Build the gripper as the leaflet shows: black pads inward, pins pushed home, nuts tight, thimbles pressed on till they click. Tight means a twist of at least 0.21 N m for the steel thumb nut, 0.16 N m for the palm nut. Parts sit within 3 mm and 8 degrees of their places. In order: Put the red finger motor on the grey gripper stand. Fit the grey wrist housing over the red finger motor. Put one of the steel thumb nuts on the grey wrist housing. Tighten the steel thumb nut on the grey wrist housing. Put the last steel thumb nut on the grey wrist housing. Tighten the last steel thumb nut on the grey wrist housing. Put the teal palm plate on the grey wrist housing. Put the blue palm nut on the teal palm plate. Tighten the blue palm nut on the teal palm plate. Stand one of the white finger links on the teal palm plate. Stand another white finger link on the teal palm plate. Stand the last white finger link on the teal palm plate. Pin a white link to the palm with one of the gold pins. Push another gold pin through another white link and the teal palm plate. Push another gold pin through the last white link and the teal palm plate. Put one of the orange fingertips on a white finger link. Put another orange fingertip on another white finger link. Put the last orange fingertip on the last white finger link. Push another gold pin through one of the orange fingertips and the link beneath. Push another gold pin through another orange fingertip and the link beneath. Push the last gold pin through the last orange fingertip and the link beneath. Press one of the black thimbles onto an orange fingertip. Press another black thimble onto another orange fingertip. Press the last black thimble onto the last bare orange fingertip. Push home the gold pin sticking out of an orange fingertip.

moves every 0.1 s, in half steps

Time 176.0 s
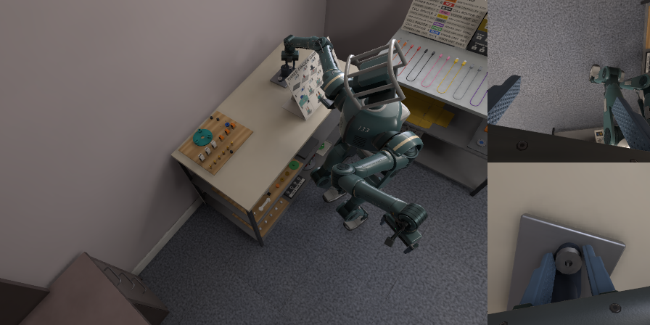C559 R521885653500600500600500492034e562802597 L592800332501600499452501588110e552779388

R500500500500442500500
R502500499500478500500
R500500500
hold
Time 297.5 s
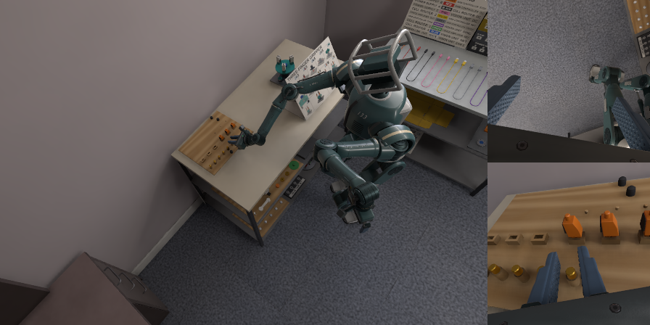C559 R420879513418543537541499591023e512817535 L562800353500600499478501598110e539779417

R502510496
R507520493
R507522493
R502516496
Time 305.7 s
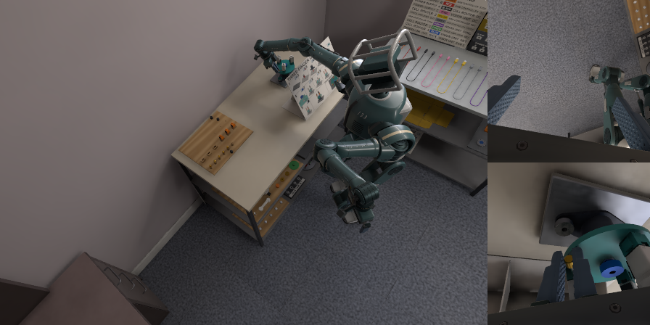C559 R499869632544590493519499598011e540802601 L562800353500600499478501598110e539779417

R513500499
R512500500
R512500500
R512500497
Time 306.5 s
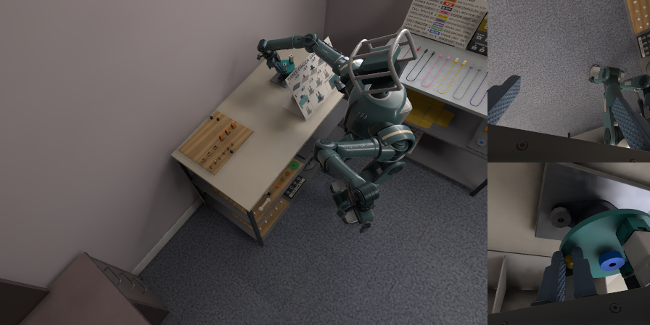C559 R504868631543590493519499598011e547800606 L562800353500600499478501598110e539779417

hold
R502500499
R503500498498494501500
R508500497498486501500
R510500496501482502500
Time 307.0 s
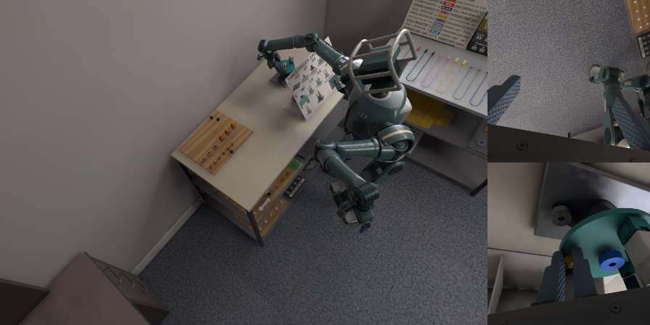C559 R505868630543590494514500599011e548800607 L562800353500600499478501598110e539779417

R508500497501484502500
R505500497500490500500
hold
hold
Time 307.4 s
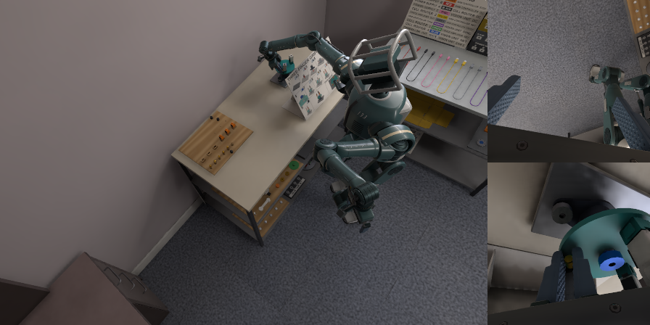C559 R506868630543590499506499600011e551799608 L562800353500600499478501598110e539779417

R503500501
R503500501500500500514
R503500501500500500509
hold
hold
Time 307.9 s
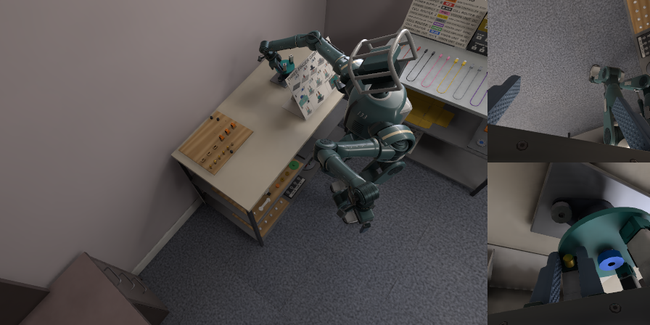C559 R506868630543590498506499600020e551799609 L562800353500600499478501598110e539779417

hold
hold
hold
R494488499
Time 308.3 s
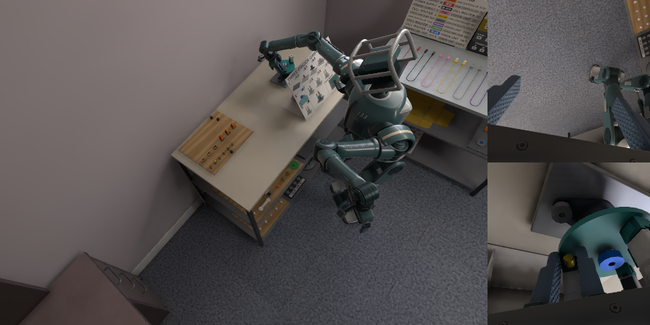C559 R506868630543590498506499600020e551799608 L562800353500600499478501598110e539779417

R488476496
R485474476
R487484454
R492496432
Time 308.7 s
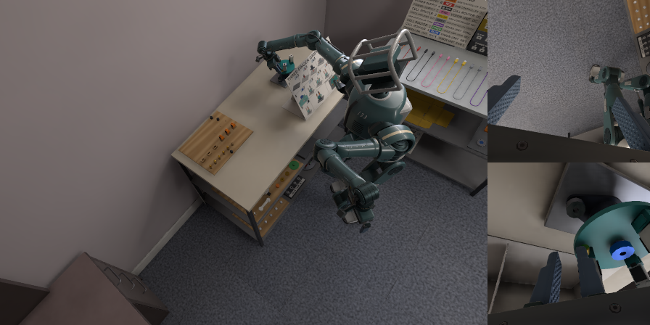C559 R503864623543590499506499600020e551798608 L562800353500600499478501598110e539779417

R494504421
R496506431
R498506452500500500503
R499504477
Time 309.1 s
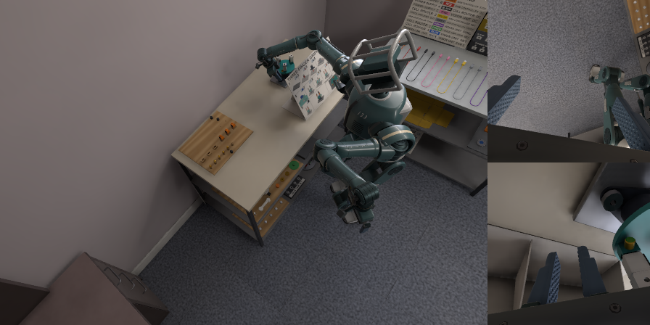C559 R502865610543590499505499600023e552798609 L562800353500600499478501598110e539779417

hold
hold
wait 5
R497500499499500503500
R481502493496496509500
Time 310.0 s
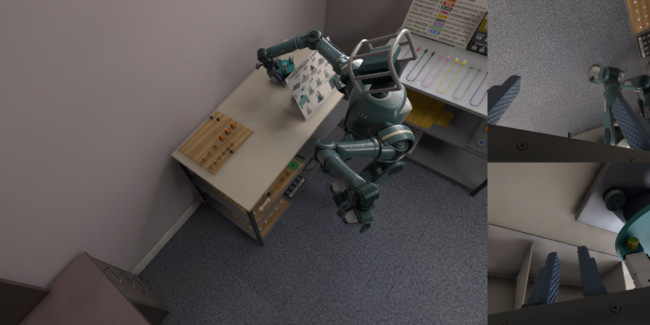C559 R502865610543590499506499600023e552798609 L562800353500600499478501598110e539779417

R453506478492488521500e488492493
R423506461488480534500e484484489
R398500444484474546500
R379490433483470556500
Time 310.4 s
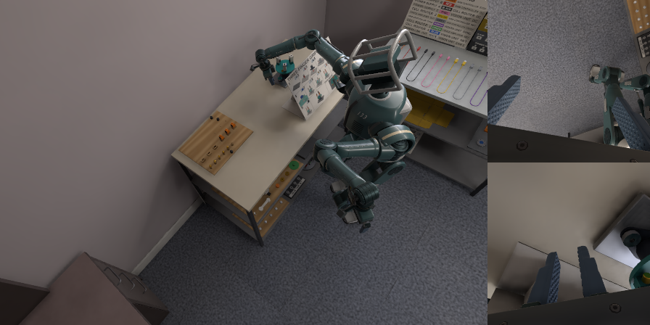C559 R487866603521598495492507599023e549796607 L562800353500600499478501598110e539779417

R370478422484466560500e480490487
R372466418485466562500e479480485
R385456419487470558500e482484487
R405454430489476550500e486490490
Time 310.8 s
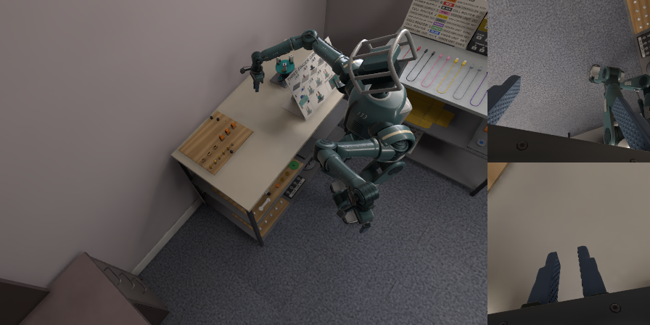C559 R463861588485598486468508594023e544793604 L562800353500600499478501598110e539779417

R430460445491482539500e490490492
R458472468496490524500
R482488487498496511500
hold
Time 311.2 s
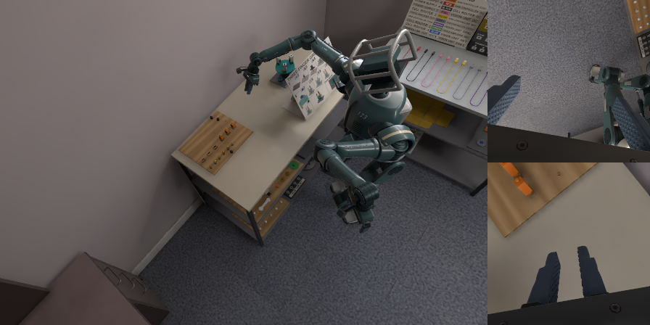C559 R450854579465591479456503590023e543792602 L562800353500600499478501598110e539779417

hold
hold
hold
R497500495
R485496481496496505500
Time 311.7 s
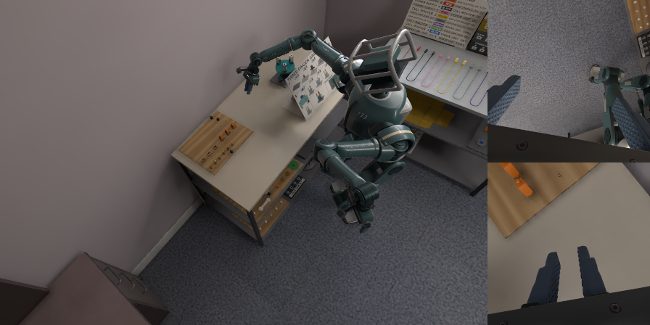C559 R450854578464591479456504590023e543792602 L562800353500600499478501598110e539779417

R470492457493492512500
R456486435490488518500
R442482413485484524500e468498473
R431476392482482531500e460496464
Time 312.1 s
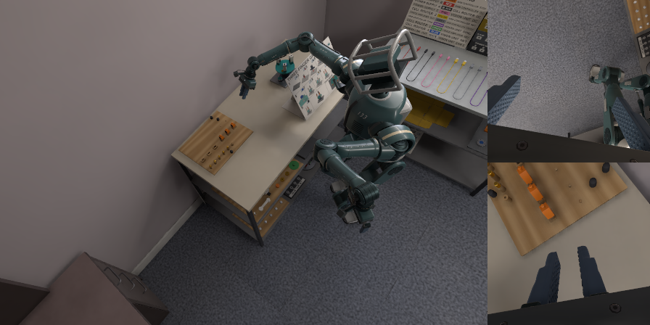C559 R441851566456584468448505585023e537792598 L562800353500600499478501598110e539779417

R425472375478484536500e453504456
R421468361475486539500e451510449
R422466355475490542500e449516442
R424466351473496543500e445522433
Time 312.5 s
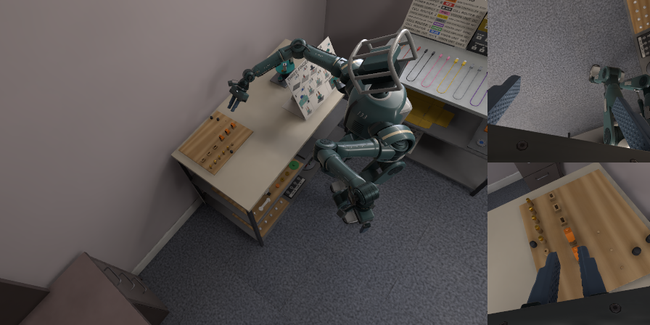C559 R424845537439563451438502579023e527794587 L562800353500600499478501598110e539779417

R429470355472504542500e449530428
R436478366474512541500e454534420
R445490381478518536500
R456506398482526528500e467544419
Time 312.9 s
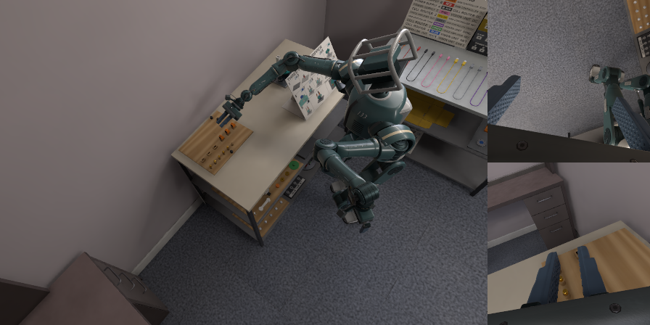C559 R411841509422534447443499582023e517801571 L562800353500600499478501598110e539779418

R468520413484532520500e474542419
R481538429489536512500e479546419
R494550442494536506500e487546423
R505562456499536498500e494544431
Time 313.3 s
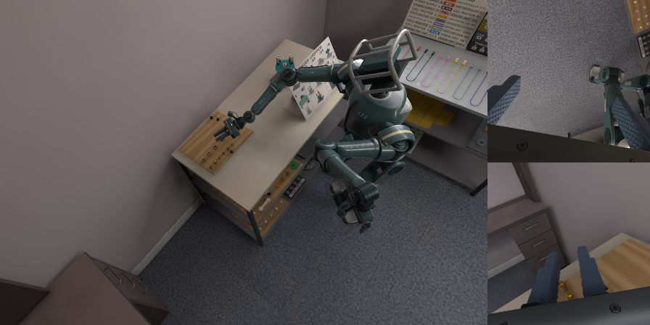C559 R406848493409522465465502594023e512810554 L562800353500600499478501598110e539779417

R515560467503532493500e497538440
R522560474504528491500e500534448
R522554479505522490500e503528456
R519544485505516492500
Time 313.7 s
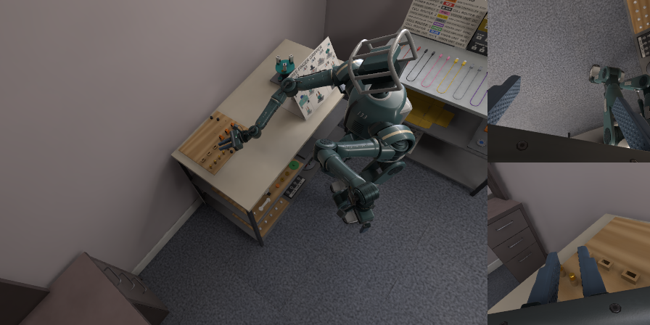C559 R410860487405528485485500599023e512817543 L562800353500600499478501598110e539779417

R513528491503512493500
R508514497
hold
hold
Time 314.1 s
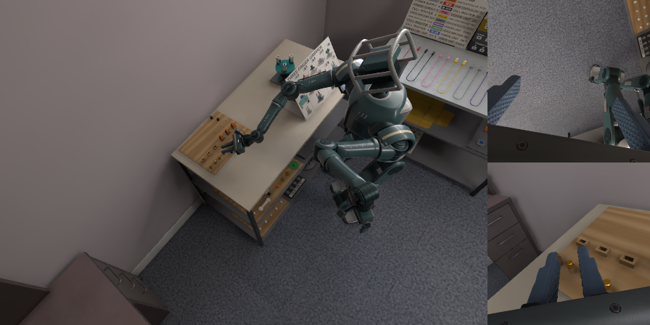C559 R412864486405531491490499600023e513819540 L562800353500600499478501598110e539779417

hold
R500510519
R504524540
R506546565
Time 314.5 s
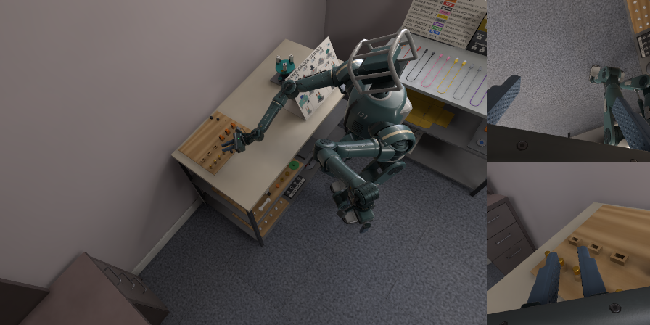C559 R412866490405530491490499600023e513820543 L562800353500600499478501598110e539779417

R508560576502500499500
R508558564
R505546537500500500500
R502526518
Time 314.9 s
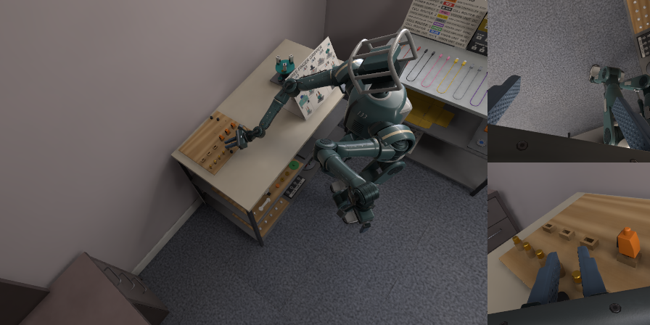C559 R414879503405531491490499600023e515825551 L562800353500600499478501598110e539779417

hold
hold
hold
R501512502
R502524503
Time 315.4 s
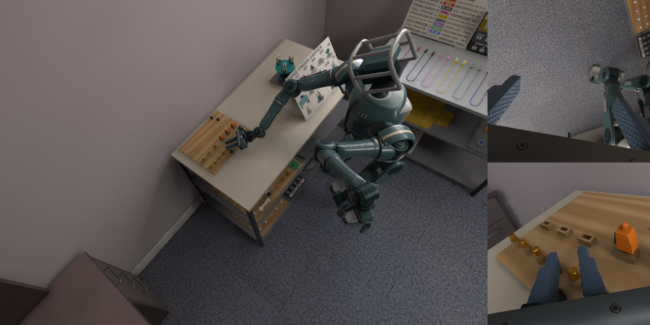C559 R414881504405531491490499600023e516826551 L562800353500600499478501598110e539779417

R502526503501500502500
R500518500
hold
hold
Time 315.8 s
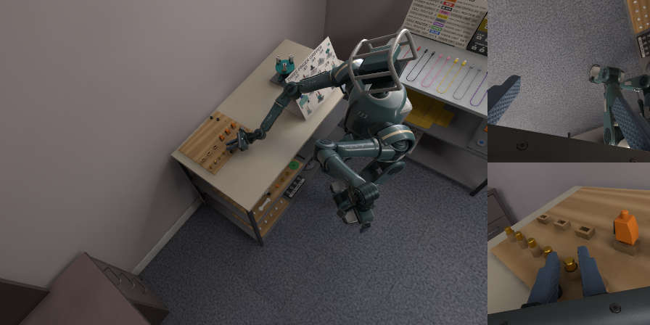C559 R414884504405530491490498600023e517829549 L562800353500600499478501598110e539779417

R500500500
R500500500500500500484
hold
hold
hold
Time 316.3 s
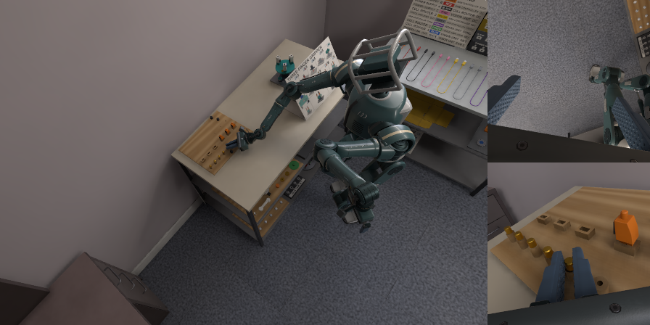C559 R414884504405530491490498600011e517829549 L562800353500600499478501598110e539779417

hold
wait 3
R500484500
R497468499
R482460495499500498500
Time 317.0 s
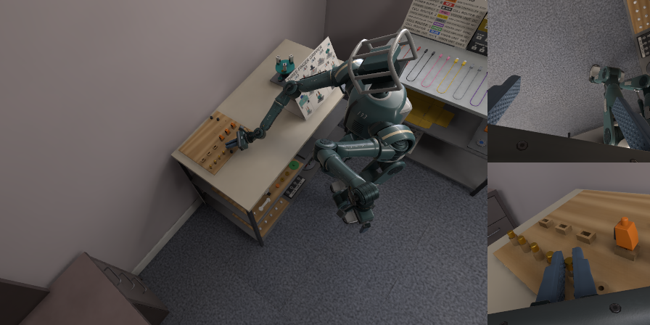C559 R414880504405530491490498600011e516827550 L562800353500600499478501598110e539779417

R465460489497502495500
R449448487492508488500
R449440495489514483500
R470430519487522480500
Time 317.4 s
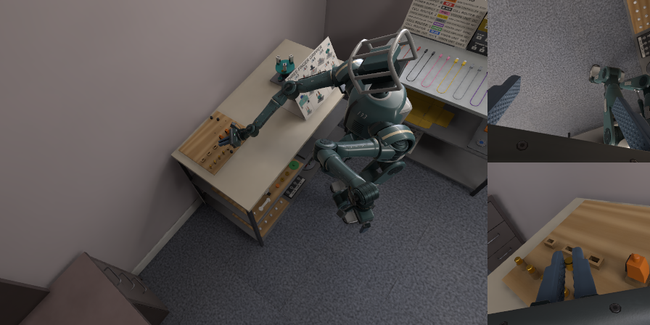C559 R404870502407537495496504600011e513821543 L562800353500600499478501598110e539779417

R500430548489528479500
R530434576490534478500
R552442593493536478500e505438587
R567452602493536481500e511448592
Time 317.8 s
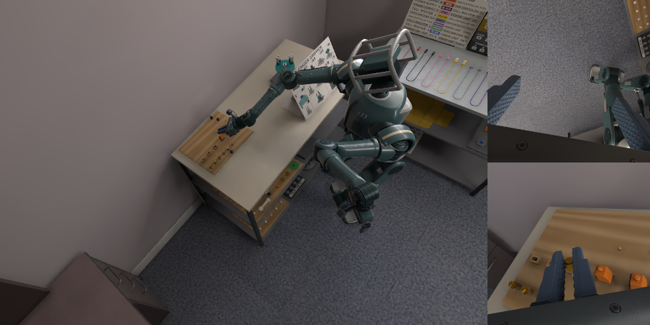C559 R409856516415551512520510597011e512808554 L562800353500600499478501598110e539779417

R574460605495536484500e523458592
R575464606494534487500e528468589
R575466606494534490500e533472586
R577474605492532491500e541482583
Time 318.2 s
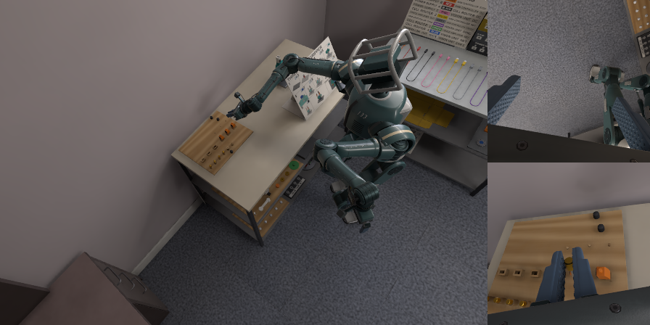C559 R425848538425559529544512589011e518801574 L562800353500600499478501598110e539779417

R577472605490532492500e547484581
R578476607488530493500e553486580
R578478604487530494500
R577480605488528496500
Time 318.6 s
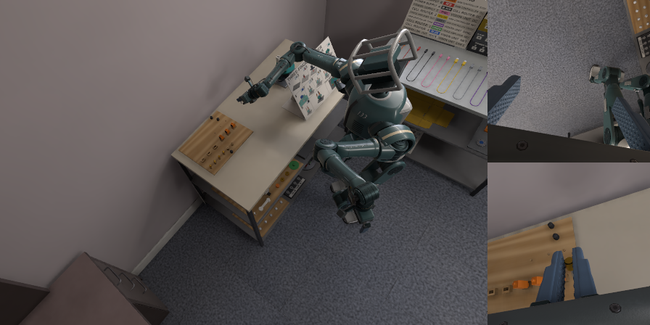C559 R442842559435566539563516576011e529798591 L562800353500600499478501598110e539779417

R577484605485528495500
R576484608482528495500
R576484608481528496500
R575488606481528496500
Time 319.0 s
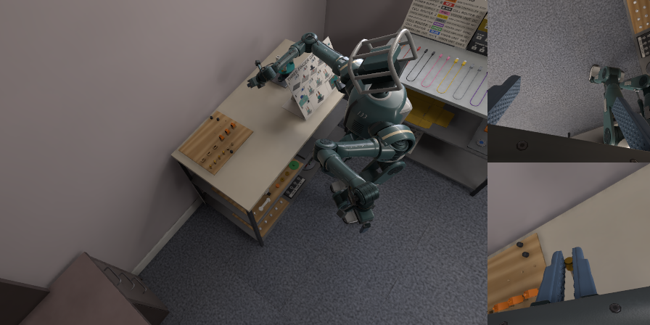C559 R458838581446573542577522560011e546798605 L562800353500600499478501598110e539779417

R575490606478528495500
R572492606475528495500
R572494606473526496500
R572496606472528494500
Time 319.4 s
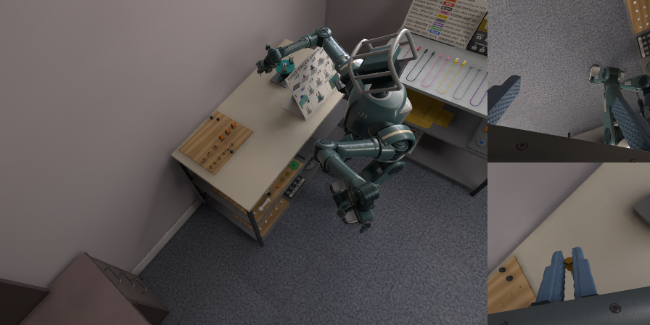C559 R474837604456582538587529539011e565799614 L562800353500600499478501598110e539779417

R569498605469528492500
R568500603466528491500e563514510
R568506603466530491500e551518505
R567510605465532489500
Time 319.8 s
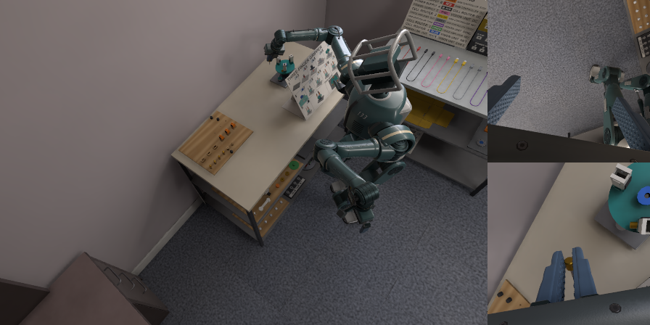C559 R488836623467591526594530516011e579802617 L562800353500600499478501598110e539779417

R564514604461532487500
R561522603457534485500
R558530598457536485500
R547540584462534489500
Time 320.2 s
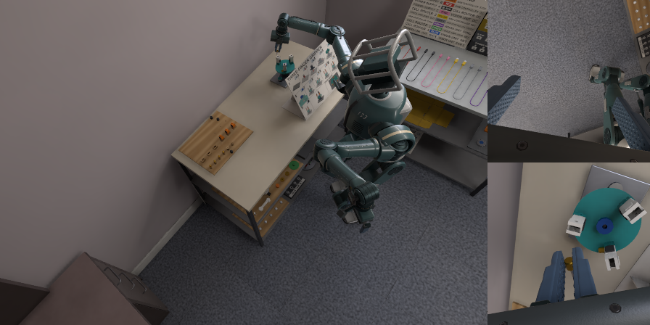C559 R503841647481598500596518480011e580802617 L562800353500600499478501598110e539779417

R537548569466532491500
R526556555469532492500
R516570537473530491500
R508576521480526494500
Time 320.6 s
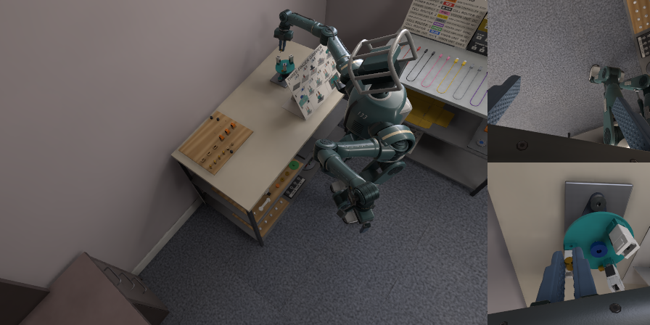C559 R509853658485597480590505456011e569801615 L562800353500600499478501598110e539779417

R500564507488520496500
R496550498495514496500
R495540492498510497500
R496530490
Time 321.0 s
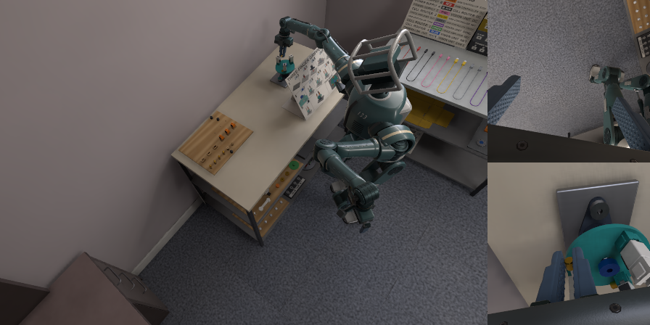C559 R509865659485596476584499446011e563802614 L562800353500600499478501598110e539779417

R498516494
R500504500500502500500
hold
hold
